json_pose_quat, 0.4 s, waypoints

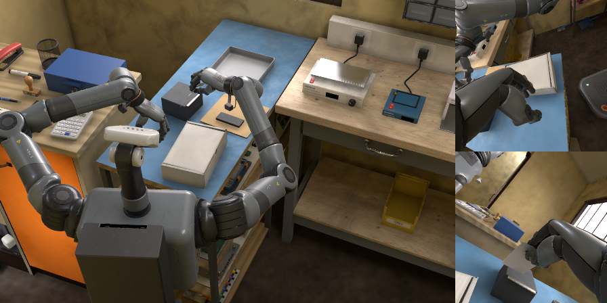R 725 -69 1056, 31 62 -72, 32 64 70, 0, tips 17 42 122, 24 54 124, 6 56 124, -13 52 121. L 506 59 1024, -12 18 -98, -18 96 20, 41, tips 17 -18 123, 26 -75 125, 6 -75 125, -15 -75 121. Base. Camera -854 -300 2282, 72 6 -69, 6 -100 -2
{"right": {"position": [0.725, -0.069, 1.056], "rotation": [0.086, 0.215, 0.901, 0.367], "gripper": 0.000, "thumb": [0.017, 0.042, 0.122], "index": [0.024, 0.054, 0.124], "middle": [0.006, 0.056, 0.124], "ring": [-0.013, 0.052, 0.121]}, "left": {"position": [0.506, 0.059, 1.024], "rotation": [0.052, 0.094, -0.989, -0.097], "gripper": 0.041, "thumb": [0.017, -0.018, 0.123], "index": [0.026, -0.075, 0.125], "middle": [0.006, -0.075, 0.125], "ring": [-0.015, -0.075, 0.121]}, "base": [0.000, 0.000, 0.000]}

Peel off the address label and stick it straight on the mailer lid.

{"right": {"position": [0.621, -0.069, 1.055], "rotation": [0.054, 0.187, 0.907, 0.374], "thumb": [0.018, 0.053, 0.118], "index": [0.023, 0.047, 0.122], "middle": [0.006, 0.052, 0.123], "ring": [-0.013, 0.051, 0.120]}, "left": {"gripper": 0.040, "index": [0.026, -0.076, 0.125], "ring": [-0.016, -0.075, 0.121]}}
